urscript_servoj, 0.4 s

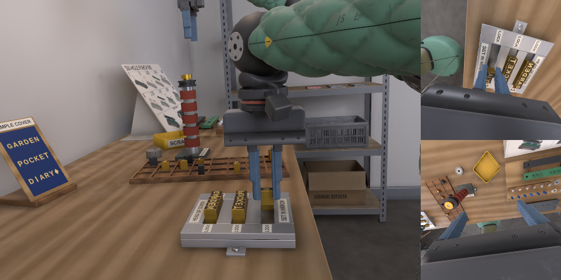R joints 129 42 -105 92 -62 100 -131, 766 -230 330, 0 0 -100, 0 -100 0, 110. L joints 114 71 -106 128 99 -90 -38, 589 353 50, 0 0 -100, 100 -6 0, 17. Torso joints 480. Camera 610 861 234, 11 -97 -20, -99 -10 -7
servoj([2.2446, 0.7325, -1.8395, 1.6072, -1.0780, 1.7456, -2.2900]) # right
rq_move(0) # right
servoj([1.9819, 1.2401, -1.8524, 2.2258, 1.7302, -1.5716, -0.6600]) # left
rq_move(216) # left
set_torso([0.480])

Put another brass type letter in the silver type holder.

servoj([1.9650, 1.2373, -1.8568, 2.2292, 1.7140, -1.5570, -0.6548]) # left
rq_move(255) # left
